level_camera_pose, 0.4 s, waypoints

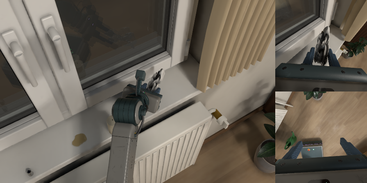R 754 887 319, 0 100 0, 97 0 -25, 110. L 31 801 543, 32 59 74, 92 0 -40, 36. Camera 916, -1 83 56, 100 2 0
R688722330500600500597500475110 L508700386532559574592500460036

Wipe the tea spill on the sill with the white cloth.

L486696373510559580599500488027
